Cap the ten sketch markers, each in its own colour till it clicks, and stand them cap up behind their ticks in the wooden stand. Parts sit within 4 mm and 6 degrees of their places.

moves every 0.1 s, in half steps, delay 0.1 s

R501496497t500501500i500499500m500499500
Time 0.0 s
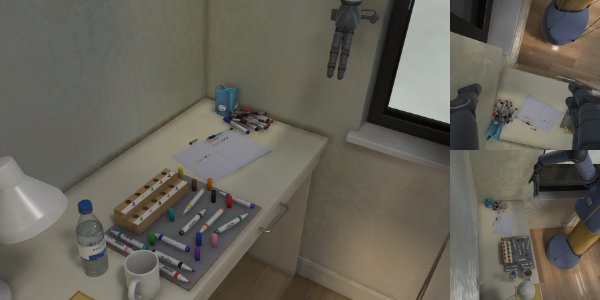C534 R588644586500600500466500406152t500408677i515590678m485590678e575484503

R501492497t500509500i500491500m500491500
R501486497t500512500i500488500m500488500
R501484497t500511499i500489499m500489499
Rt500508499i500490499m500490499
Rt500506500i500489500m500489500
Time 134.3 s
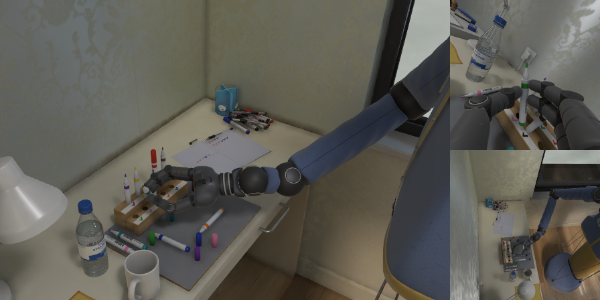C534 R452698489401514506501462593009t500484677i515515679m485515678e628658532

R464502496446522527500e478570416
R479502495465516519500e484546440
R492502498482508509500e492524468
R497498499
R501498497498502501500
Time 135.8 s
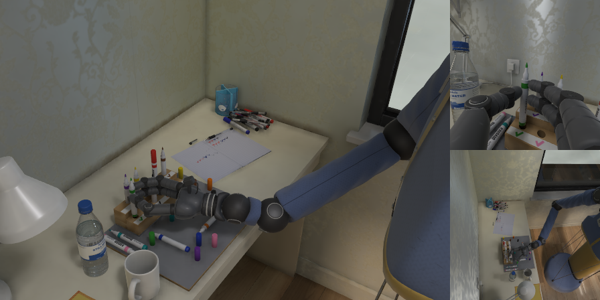C534 R444701489402499518518499598009t500484677i515515679m485515678e624670517

R502504499499500498500
R500506500
R500506500
R501506497
R503506496
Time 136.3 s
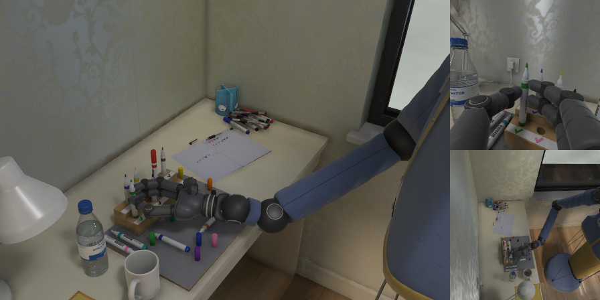C534 R444703490402500518518500598009t500484677i515515679m485515678e624670517

R501504497
hold
hold
hold
R501508497
R501520497e495502498
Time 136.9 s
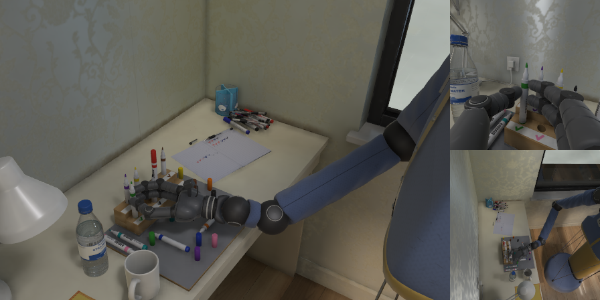C534 R444704490402500518518500598009t500484677i515515679m485515678e624671516

R501522497
R502516499
R502512499
R501508497t500504499
Rt500501500i500499500m500499500
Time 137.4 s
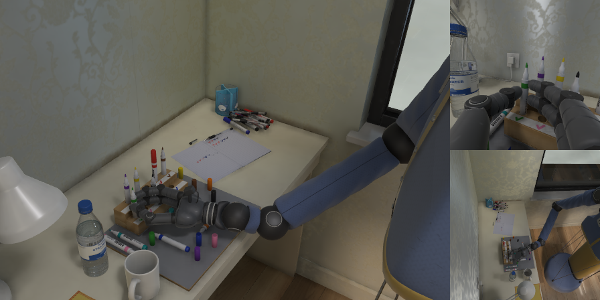C534 R444710490402500518518500598009t500484677i515515679m485515678e623672515

Rt500499500i500501500m500501500
Rt500498500i500502500m500502500
Rt500497500i500503500m500503500
Ri500503500
hold
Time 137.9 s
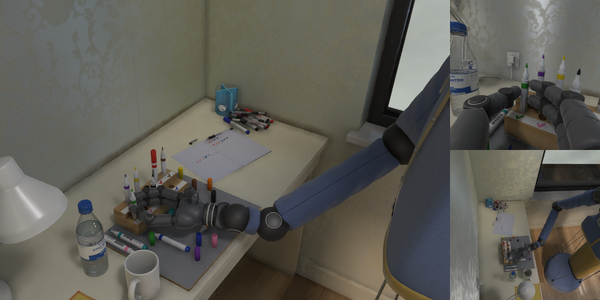C534 R444710490402500518518500598014t500481678i515517679m485517678e623672515

Rt500500499i500500499
hold
hold
hold
hold
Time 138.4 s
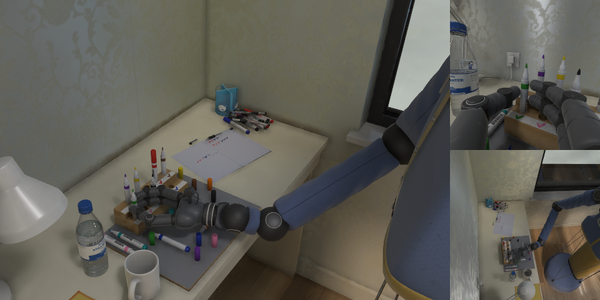C534 R444710490402500518518500598015t500480677i515518678m485518678e623672515

R505494497504496495500t500501500m500499500
R512490496510492490500t500504499i500498500m500497499
R520484494518486483500t500501500i500501500m500499500
R528482492528480476500i500499500
R532478488539470468500e514412603
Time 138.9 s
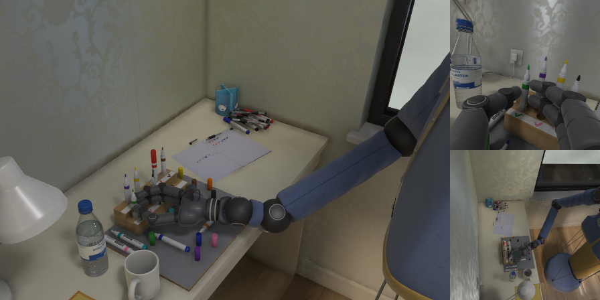C534 R446709489401506513512491599012t500482676i515517678m485516678e626667521

R530476484547462461500e502392614
R524480481553458458500e487388607
R518484479555454459500e469394591
R512488480552454461500e455406576
R506492481548456463500e442418561
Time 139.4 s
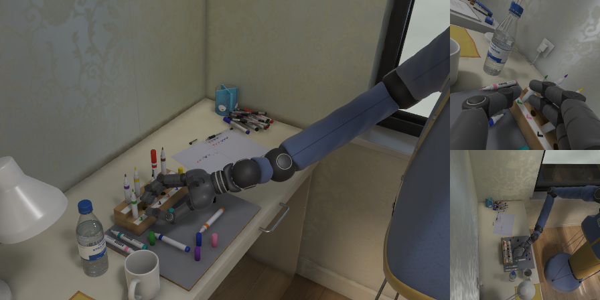C534 R453705484408538491472451583013t500482677i515517678m485517678e624643547

R502494483543458466500e429428545
R500496482540460465500e416436534
R498498483538460466500e404442524
R495500487537460467500
R493500488536460465500
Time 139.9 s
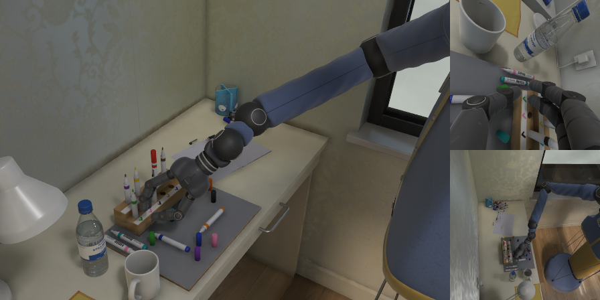C534 R454706479432571482428440536013t500481677i515517678m485517678e600623558

R492502486534458462500
R492506489535456459500
R492508489536452456500e336442465
R492508489534452453500e328440449
R491510491531454452500e330444432
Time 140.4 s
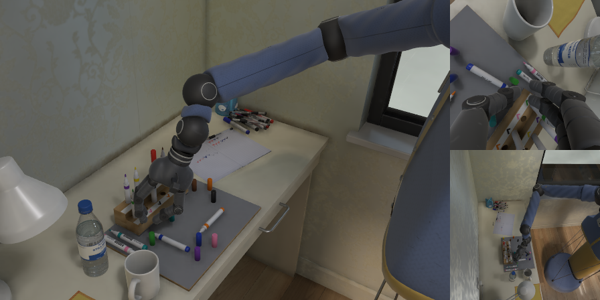C534 R453709476463592486408461489013t500481677i515517678m485517678e571613554

R494508492526458455500e346442428
R494504494520468462500e366426436
R498502496514480475500e407438454
R499498498
hold
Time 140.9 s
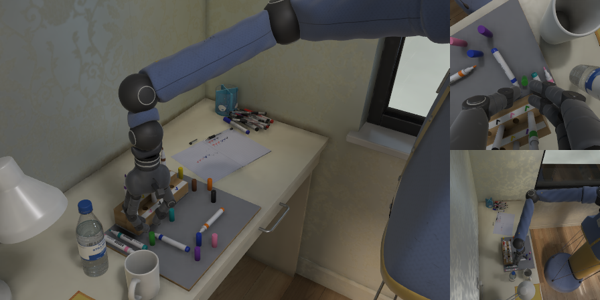C534 R452712475498600499411498454013t500481677i515517678m485517678e537597540

hold
hold
hold
hold
R500498496
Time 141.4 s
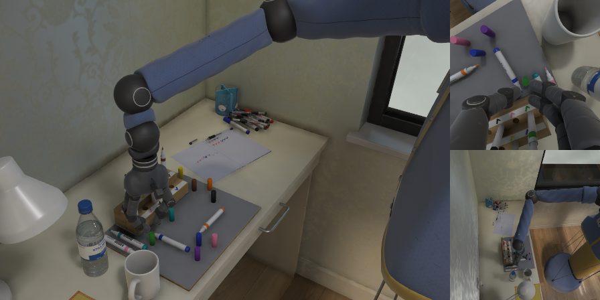C534 R452712475499600500412499453013t500481677i515517678m485517678e535596538

hold
hold
R502500499
R502512499e491490496
R501526497e482482492
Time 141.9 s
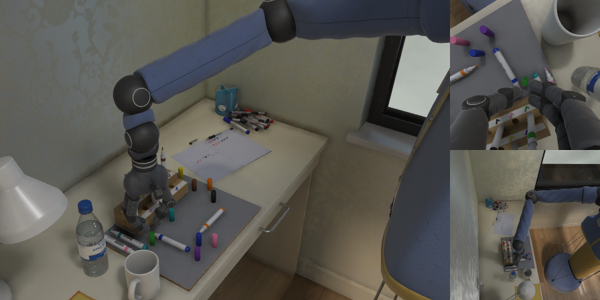C534 R452713475500600500412500453013t500481677i515517678m485517678e534595538

R499530498e489496492
R500528500e496510493
R502520499e499514494
R503512496
R503506496
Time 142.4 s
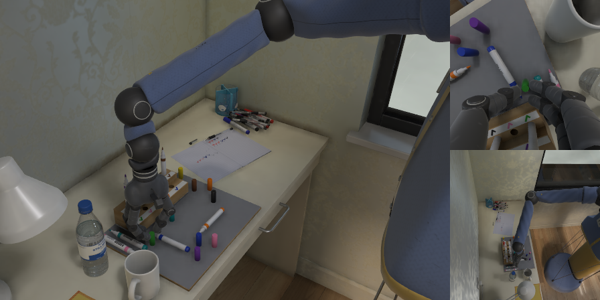C534 R452720475500600500411500453013t500481677i515517678m485517678e533595537

hold
hold
Rt500504500i500497500m500495500
Rt500505500i500496500
Rt500505500i500496500m500494500
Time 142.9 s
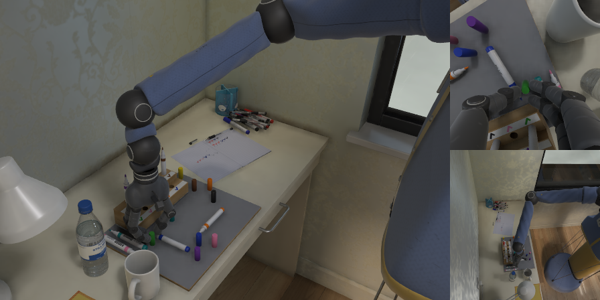C534 R452721475499600500412500453011t500482677i515516678m485516678e533596537

Rt500499500i500501500m500494500
Rm500494500
Rt500504499i500497499m500499499
Rt500508497i500494498m500499498
Rt500507498
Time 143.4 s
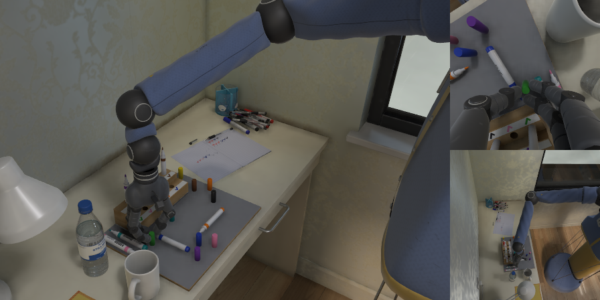C534 R452721475499600500412500453005t500485677i515516678m485508678e533596537

Ri500494498
R501494497
R499488498
R499478498
R501468497
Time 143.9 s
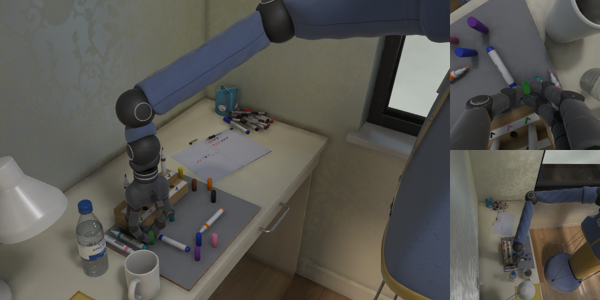C534 R452720475499600500412500453003t500486676i515516678m485508677e533595537

R501458497e489462506
R501454497502500499500e481444503
R501468497e487462500
hold
hold
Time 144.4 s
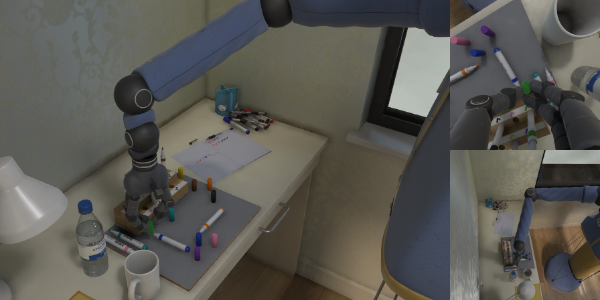C534 R452711475499600501412500453003t500486676i515516678m485508677e531586538

hold
hold
R501496497
hold
R500496500
hold
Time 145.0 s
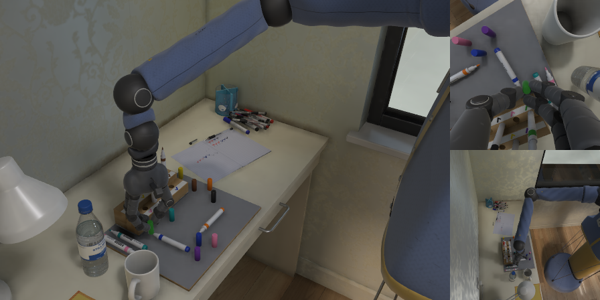C534 R452711475500600501412500453003t500486676i515516678m485508677e531586538

hold
hold
R498472501498496501500t500507497i500490497m500497499
R491444509496492502500t500511495i500487495m500494497
R481420524495490503500t500512495i500486495m500494497
R472406537494490501500e513444525
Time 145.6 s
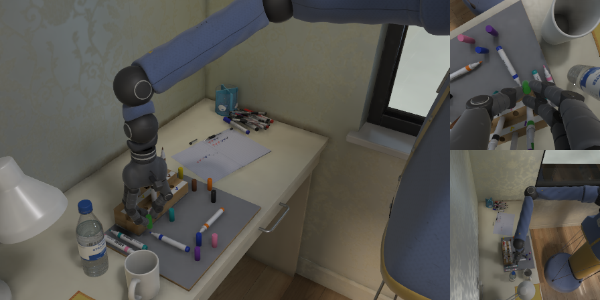C534 R451703477499600499414498450000t500488676i515516678m485504675e533580542

R462400548492488502500e512440523
R457410550493488504500t500510496i500485494m500498500e509448518
R464450542493488504500
R475488529495488503500t500508497i500486495m500500501
R488500516496492502500t500509496i500485494m500499499
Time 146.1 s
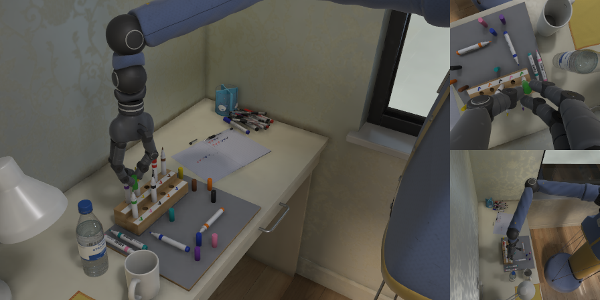C534 R441684489496600492419492441000t500488676i515516679m485502675e536569546

Rt500505498i500489496m500502501
R501498497501500502500t500502499i500491496m500504501
hold
Ri500491497
R502504495502500499500t500505498i500492497
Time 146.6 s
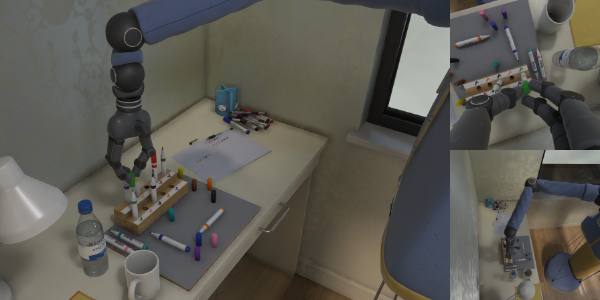C534 R440684491495599491422491439002t500486676i515515678m485506676e537570547

R502512495504500500500
R502514495
R503512496
R501516497
R501520497
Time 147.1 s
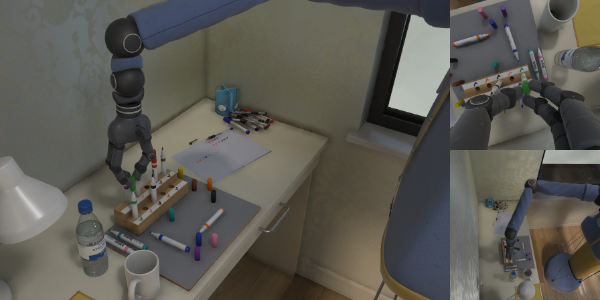C534 R440688491495600493421492439003t500486676i515515678m485506676e536572546

R501524497
R501524497
R501518497
R501512497
R503512496
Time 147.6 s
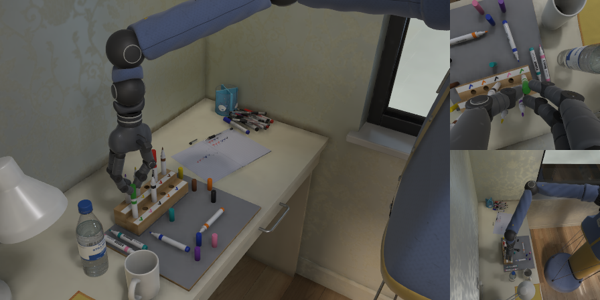C534 R440694491496600493421492439003t500486676i515515678m485506676e535575545

R503512496
Rt500505498i500491497m500499500
Rt500506498i500490497m500498500
R501496497t500508497i500489496m500497499
R503486496t500509497i500488496m500497499
